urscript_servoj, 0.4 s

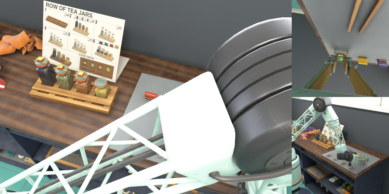R joints 67 44 119 102 55 -160, 581 -614 883, 86 1 -50, -1 100 0, 23. Torso joints 22. Base. Camera 50 -351 1656, 60 15 -78, 29 -96 4
servoj([1.1730, 0.7661, 2.0689, 1.7719, 0.9543, -2.7922])
rq_move(222)
set_torso([0.022])
set_base([0.000, 0.000, 0.0000])

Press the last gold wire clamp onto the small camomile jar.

servoj([1.1731, 0.7670, 2.0690, 1.7728, 0.9545, -2.7933])
rq_move(203)
set_base([0.000, 0.000, 0.0001])
